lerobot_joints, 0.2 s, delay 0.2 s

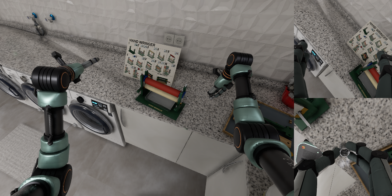R joints 46 17 62 17 -103 58, 645 -367 198, 11 6 -99, 42 -91 -1, 10, tips 0 -13 145, 12 13 146, -12 15 147. L joints 22 11 122 4 -83 126, 634 287 384, 87 7 -49, 30 -87 40, 126, tips 0 75 145, 12 -74 147, -12 -74 147. Torso joints 898. Base. Head 0 49. Camera 134 0 756, 66 0 -75, 0 -100 0
{"right_j1.pos": 46.2, "right_j2.pos": 16.8, "right_j3.pos": 62.1, "right_j4.pos": 16.8, "right_j5.pos": -103.4, "right_j6.pos": 58.2, "right_grip.pos": 8, "right_thumb_x.pos": 0.0, "right_thumb_y.pos": -13.1, "right_thumb_z.pos": 144.9, "right_index_x.pos": 11.5, "right_index_y.pos": 13.1, "right_index_z.pos": 146.2, "right_middle_x.pos": -11.5, "right_middle_y.pos": 15.4, "right_middle_z.pos": 146.6, "left_j1.pos": 21.6, "left_j2.pos": 10.6, "left_j3.pos": 122.2, "left_j4.pos": 4.1, "left_j5.pos": -82.9, "left_j6.pos": 125.5, "left_grip.pos": 100, "left_thumb_x.pos": 0.0, "left_thumb_y.pos": 75.1, "left_thumb_z.pos": 145.4, "left_index_x.pos": 11.5, "left_index_y.pos": -74.1, "left_index_z.pos": 146.5, "left_middle_x.pos": -11.5, "left_middle_y.pos": -74.1, "left_middle_z.pos": 146.5, "t1.pos": 897.8, "forward.pos": 0.0, "left.pos": 0.0, "turn_left.pos": 0.0, "pan.pos": 0.0, "tilt.pos": 48.7}

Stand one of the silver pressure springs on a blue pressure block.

{"right_j1.pos": 55.6, "right_j2.pos": 6.0, "right_j3.pos": 58.0, "right_j4.pos": 6.1, "right_j5.pos": -106.6, "right_j6.pos": 93.2, "right_grip.pos": 0, "right_thumb_x.pos": 0.0, "right_thumb_y.pos": -5.3, "right_thumb_z.pos": 141.9, "right_index_x.pos": 11.5, "right_index_y.pos": 7.8, "right_index_z.pos": 144.3, "right_middle_x.pos": -11.5, "right_middle_y.pos": 7.4, "right_middle_z.pos": 144.1, "left_j1.pos": 21.6, "left_j2.pos": 10.7, "left_j3.pos": 122.2, "left_j4.pos": 4.2, "left_j5.pos": -83.0, "left_j6.pos": 125.6, "left_grip.pos": 100, "left_thumb_x.pos": 0.0, "left_thumb_y.pos": 75.2, "left_thumb_z.pos": 145.4, "left_index_x.pos": 11.5, "left_index_y.pos": -74.1, "left_index_z.pos": 146.5, "left_middle_x.pos": -11.5, "left_middle_y.pos": -74.1, "left_middle_z.pos": 146.5, "t1.pos": 897.8, "forward.pos": 0.1, "left.pos": 0.0, "turn_left.pos": 0.0, "pan.pos": -0.1, "tilt.pos": 48.7}
